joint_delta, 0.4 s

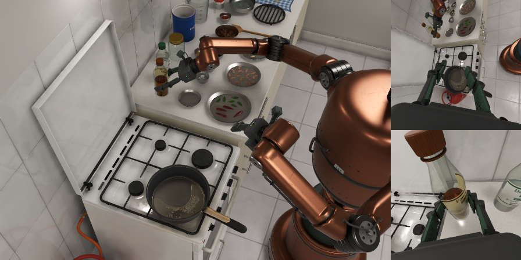R joints 3 69 16 90 -134 54 25, 619 -692 114, 75 -36 -56, -43 -90 0, 58. L joints 91 40 -41 79 -72 86 -87, 543 -76 408, 2 -66 -75, -49 65 -58, 56. Torso joints 418. Camera 1040 672 1529, -25 -58 -78, -92 40 0

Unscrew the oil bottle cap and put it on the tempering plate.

R435498521626537500494497 L554440455458465544373500
